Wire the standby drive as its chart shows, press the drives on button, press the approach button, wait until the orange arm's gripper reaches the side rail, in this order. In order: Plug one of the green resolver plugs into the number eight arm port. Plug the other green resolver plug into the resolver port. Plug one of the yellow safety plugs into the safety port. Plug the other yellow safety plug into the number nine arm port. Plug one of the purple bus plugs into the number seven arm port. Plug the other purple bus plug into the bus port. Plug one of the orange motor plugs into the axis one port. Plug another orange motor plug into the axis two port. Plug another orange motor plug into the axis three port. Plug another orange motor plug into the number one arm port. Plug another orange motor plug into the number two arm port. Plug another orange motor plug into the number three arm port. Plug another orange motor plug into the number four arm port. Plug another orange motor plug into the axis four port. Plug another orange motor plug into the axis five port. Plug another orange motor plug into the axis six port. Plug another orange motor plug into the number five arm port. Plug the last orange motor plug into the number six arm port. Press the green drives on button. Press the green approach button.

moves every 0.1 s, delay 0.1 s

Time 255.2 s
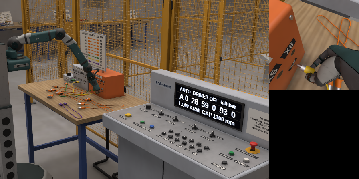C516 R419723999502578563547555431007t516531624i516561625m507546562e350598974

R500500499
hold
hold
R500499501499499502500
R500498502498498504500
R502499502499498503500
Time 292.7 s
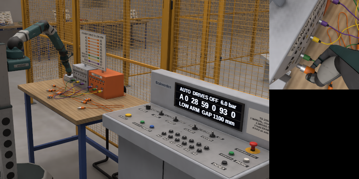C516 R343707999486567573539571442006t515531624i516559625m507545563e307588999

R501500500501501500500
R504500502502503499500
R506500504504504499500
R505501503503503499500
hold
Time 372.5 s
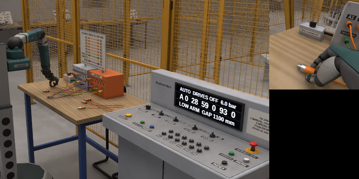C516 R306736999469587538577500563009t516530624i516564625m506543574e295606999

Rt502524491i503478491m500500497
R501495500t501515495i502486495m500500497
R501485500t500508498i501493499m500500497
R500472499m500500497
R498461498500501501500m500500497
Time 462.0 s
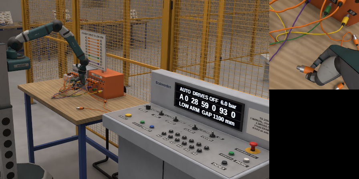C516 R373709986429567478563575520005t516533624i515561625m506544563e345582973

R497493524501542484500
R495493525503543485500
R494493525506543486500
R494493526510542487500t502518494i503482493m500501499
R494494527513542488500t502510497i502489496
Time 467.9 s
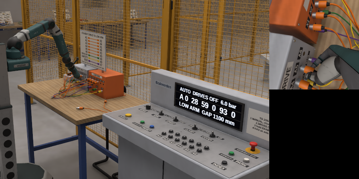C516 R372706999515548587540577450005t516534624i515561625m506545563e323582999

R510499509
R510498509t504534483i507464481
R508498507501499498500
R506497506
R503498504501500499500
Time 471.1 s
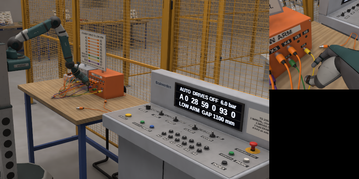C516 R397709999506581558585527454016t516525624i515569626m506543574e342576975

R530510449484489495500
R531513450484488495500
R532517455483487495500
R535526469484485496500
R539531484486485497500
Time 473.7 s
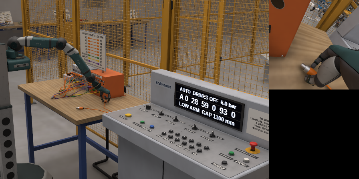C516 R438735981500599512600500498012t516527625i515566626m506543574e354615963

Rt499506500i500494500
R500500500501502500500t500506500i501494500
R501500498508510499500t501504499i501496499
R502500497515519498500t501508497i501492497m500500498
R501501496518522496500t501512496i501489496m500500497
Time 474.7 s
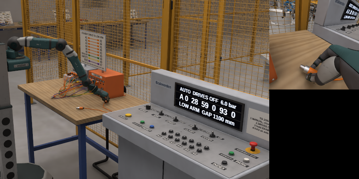C516 R440735980526585547588499453006t515531625i515561626m507544570e354617961

R499503497513509492500m500500497
hold
hold
Rm500500497
hold
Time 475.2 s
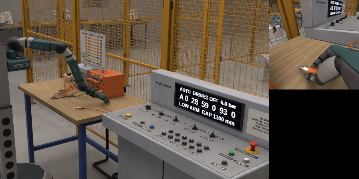C516 R440736979542571557580500440006t516531625i515561626m507544566e354622961

R498500497500500500500t501515495i502486495m500501498
R492498490500502500500t502523491i504478490
R487494482500503500500t503525490i505475489m500501499
R482486475500504500500t503526490i505475489
R479475476501505501500
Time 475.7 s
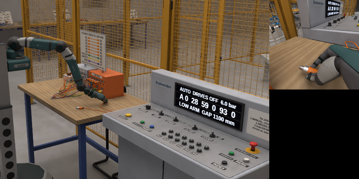C516 R437734975544571556579500438005t516532624i515560625m507545564e354619959

R477462494505504503500
R476453512508504506500
R472452522510504509500
R469455526510504510500
R467458529510503511500
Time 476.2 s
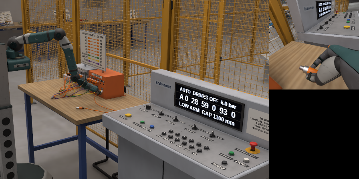C516 R424714974543568559573513433006t515532624i516560625m507545563e352593958

R465464534510503511500
R463474541509501510500
R462482546508499510500
R462487549507498510500
R462489549506497510500
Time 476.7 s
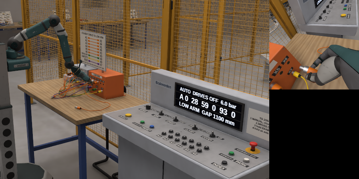C516 R404697992533564569565537434006t515532624i516560625m507545563e341571968

R461489550505497510500
R461490551505497511500
R463492552504497511500
R467496554503498511500
R472504557503499512500
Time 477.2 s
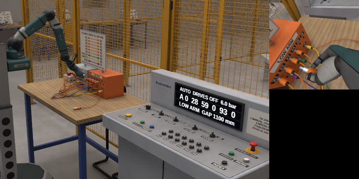C516 R384691999519562576559555441006t515532624i516560625m507545563e329562981

R478511560502500512500
R483516561501501512500
R488519557500502511500
R496521548499502508500
R503522537499501505500
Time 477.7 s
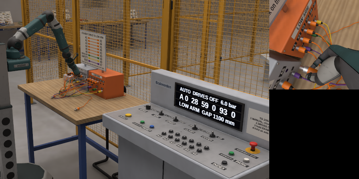C516 R373698999506562578545568442006t515532624i516560625m507545563e324568997

R508520524500501502500
R510515512
R506507504500500500500
hold
hold
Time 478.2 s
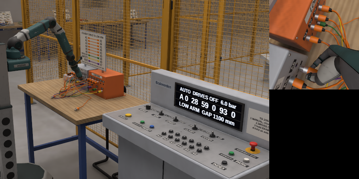C516 R376707999504563577541570441006t515532624i516560625m507545563e326579999

hold
R503501501503502498500
R506501502505503497500
R504500501503503498500
hold
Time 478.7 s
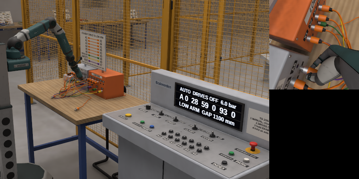C516 R378707999508560580541571443006t515532624i516560625m507545563e326580999

hold
R502500501499499501500
R504500503497499502500
R505500504
R504500503499500501500
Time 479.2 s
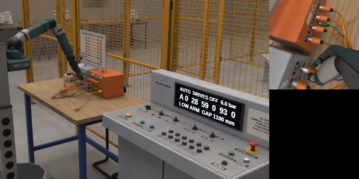C516 R379707999507561579540571442006t515532624i516560625m507545563e327581999

R502500501
hold
R501500501
hold
Rt504529488i505472487
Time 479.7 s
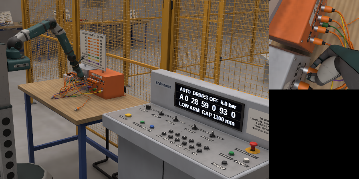C516 R380707999507562578540570441006t515532624i516560625m507545563e327581999

R503499502t506536483i507466482
R504499504t506537482i507465481
R505499506
R507498507m500500499
R507498507
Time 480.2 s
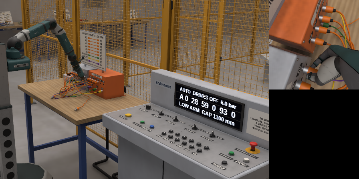C516 R381707999506562578539570441005t515533624i516560625m507545563e327582999

R507498507
R508498508
R509498509
hold
hold
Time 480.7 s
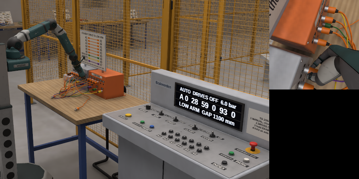C516 R382707999506562578539570441004t513534624i515561625m507545562e327583999

R504499505
R502499503
R500499501
R499500500t506536482
R499500500
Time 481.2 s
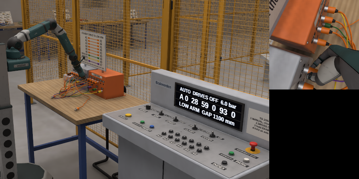C516 R382707999506562578539570441005t514533624i516561625m507545562e327583999

hold
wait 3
R501500501t503527489i505473488
Rt501508498i501492498
R501500501t500499500i500501500
R501499501t500497500i500503500
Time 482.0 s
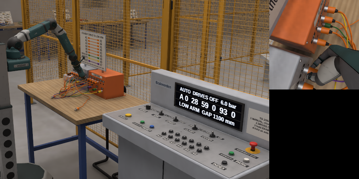C516 R382707999507562578540570441005t514533624i515561626m507545562e327583999

R499496496t500495500i500505500m500500501
R496492489t501492500i500507500m500500502
R492486481498496499500t501494500m500499507
R489481476494490499500t501497500i500502500
R489480472486476499500m499500506
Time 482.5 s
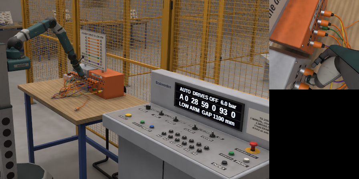C516 R380703999506563578542569441017t515525624i515569626m507545565e327577999

R491485468480461499500m499499505
R499496461479454501500
R508507455480453503500m500499503
R512513452482452506500m500500502
R512515451485450508500
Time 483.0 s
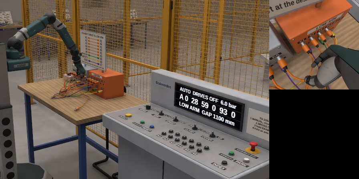C516 R377699999463583542576553463017t515524624i515569626m506543573e329571993

R511516451489450510500
R511516451492450512500
R510516452495450513500
R508516452499451515500
R507516451502451516500
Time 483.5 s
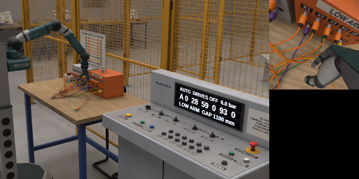C516 R382708999438575476570566526017t515524624i515569626m506543574e341584985

R507515451505451517500
R507515451509452518500
R506515450512453518500
R506514449516454519500
R506513449519456519500
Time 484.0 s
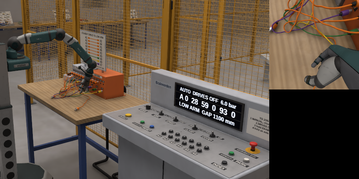C516 R387716979459564435500571570017t515524624i515569626m506543574e350601974

R506514447523458519500
R507514447527460519500
R508513445530463518500
R507512449531468515500
R504508471521480509500
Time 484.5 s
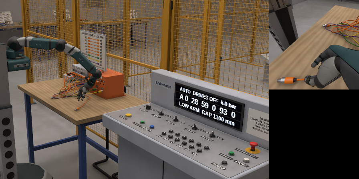C516 R391724949482584448426523563017t515524624i515569626m506543574e355620956

R501503494
hold
hold
hold
hold
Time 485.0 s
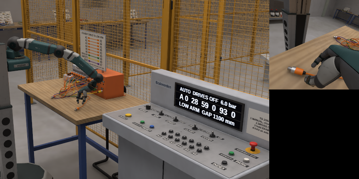C516 R392726942483591462415506552017t515524624i515569626m506543574e354628950

R494505492508493502500
R488510484515488504500
R489515484513490503500
R492518489507495502500
R496516495503498501500
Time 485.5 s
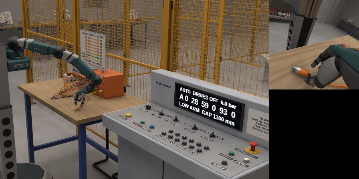C516 R389730937484595474409496541017t515524624i515569626m506543574e353630946

R498512498
R499507499
hold
hold
R501501500500500500500t500505500i500494500
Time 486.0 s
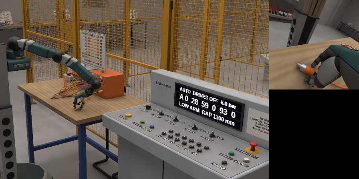C516 R388736935483596476409494540017t515524624i515569626m506543574e352636945

R501501498
Ri500493499
Rt500504500i500493499
R499501500500500500500t500504500i500494500
R499500500t500502500i500499500
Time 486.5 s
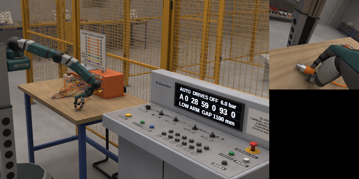C516 R388736935483596477409494540009t515528624i516562625m506543574e352637945

R499491500t501509497i501492497m500500499
R500480501498501500500t502518494i503484493m500500497
R503469506491508497500t502519494i503482493
R504465512482516495500t501516495i502486494m500500497
R506468517475524493500t501518494i503483493m500500497
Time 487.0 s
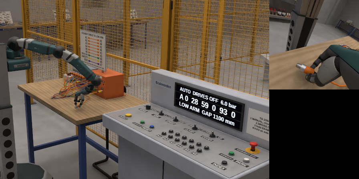C516 R388728936484595472411498545006t515530624i516559625m506543572e354625945

R508473520472530491500t502520493i504481492m500500497
R509478520472534490500t502523492i504479491m500500497
R509483519474535489500t503524491i504478490m500500497
R509489518477536489500m500500497
R509493517478538489500m500500497
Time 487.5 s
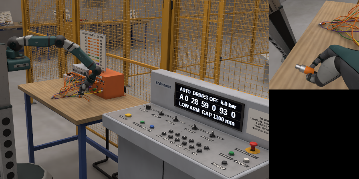C516 R392713946473576441450541576005t514531624i517559625m506544568e355608954

R510495516480539489500
R510495515482539488500m500501497
R509494515484540488500
R508494514486541489500
R508494514487542489500
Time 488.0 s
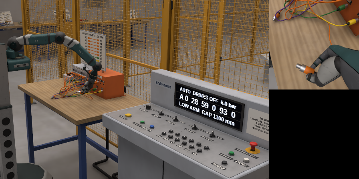C516 R396710956443563447518573566006t515531624i516559625m506544563e354602957

R508494514489542488500
R508493513491542489500
R507493513493543489500
R506493514494543489500
R505493514496543489500
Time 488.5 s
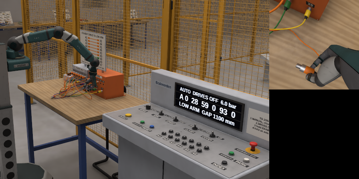C516 R400707965429569488568572514006t515531624i516559625m506545563e351591958

R505493515498543489500
R505492518499544490500
R505491529502542490500
R507491542503538490500
R508491551505533491500
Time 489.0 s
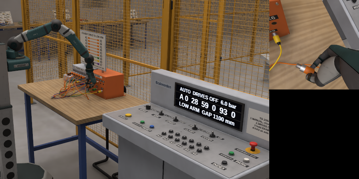C516 R403703978454581535567558454006t515531624i516559625m506545563e346579961

R509493553506528492500t503521493i503480492
R513501547506520494500t504523491i504478490
R516509537504512497500
R515514524502506499500
R512515514t502523491
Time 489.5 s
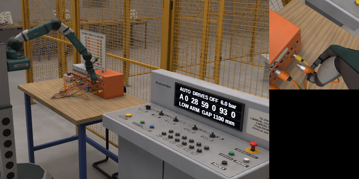C516 R411702999485581557548556433006t516531624i516559625m506545563e344580974

R507509506
hold
R500500500500500499500t501520493i503480492
Rt500512497i502488496m500501499
Rt500509497i502491497
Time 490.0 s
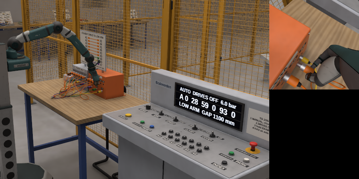C516 R414706999486580558547557432006t517531624i516560625m506545563e346585976

hold
R502500500501501498500
R503501500502501496500i501490497
R502501500501501497500
hold
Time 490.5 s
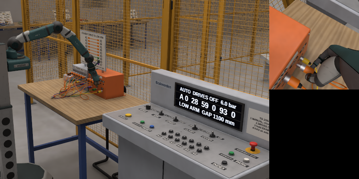C516 R415706999490580559548556433007t516530624i516560625m506546562e346585976

hold
R501499501500501500500
R502499502
R503500503501501499500t499509498m500500501
R504500503
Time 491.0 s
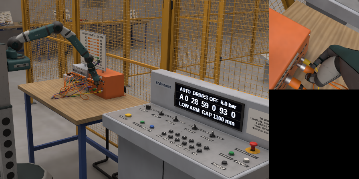C516 R416706999491580560548556432007t516531624i516560625m506546562e346585976

R503500502500500500500
hold
hold
hold
R502499502t500514496i502485495
R503499504t500515495i503484494
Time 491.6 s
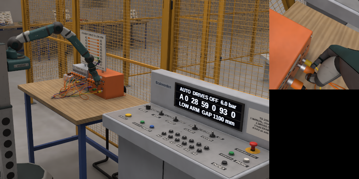C516 R417706999492580560548556432007t516531624i516560625m506545563e346586976

R504499506t501517495i503482493
R506499507t502520493i504478491
R508499507t503523491i505475488
R507499507t503526489i506471486
R508498508t504529487i506468483
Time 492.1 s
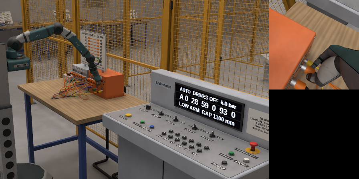C516 R419706999491579560547556432006t514532623i515561625m506545563e346588977

R509499509t505532485i507465481
hold
hold
R503498504t507532485
R500498501
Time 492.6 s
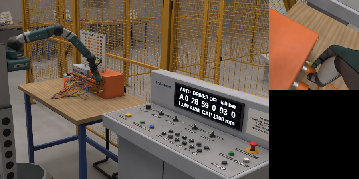C516 R420706999491579560547557432005t512533623i516561625m506546563e347590977

R498499499
R497499498
hold
R498499499
hold
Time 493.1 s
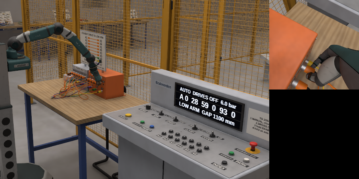C516 R419706999492579560548556432005t516533623i516560625m506546563e346588977

hold
R499500500t501518494i503481493
R500500500t499500500i500499500
Rt500498500i500502500
R500499499t500496500i499504500
R499495496500501500500t500491500i499509500m500500502
R498489490t500491500i499509500m500498506
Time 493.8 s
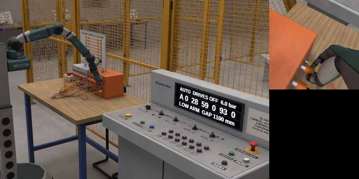C516 R419706999492579560548556432010t515530624i516563625m506546563e346588977

R494481484498497501500t500494501i499506500m500500506
R489475480496490503500m500500506
R480473485492475507500m500500505
R471474493490460511500m500499504
R466477503491452513500m500499504
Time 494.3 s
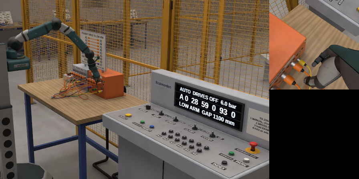C516 R413696999478582553557555438021t515522625i515572625m506545571e343578973

R463481511493449514500m500500502
R462486514495448514500m500500501
R462491514497449514500
R461499514499449515500
R460506515501449516500
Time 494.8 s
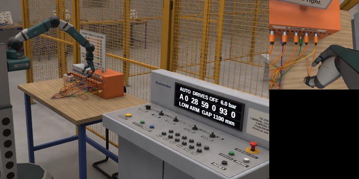C516 R392686999433574498574567497021t515522625i515572625m506544574e340574978

R460511514502450517500
R460514513503450517500
R460515512505450518500
R459515510506451519500
R459515509506452520500
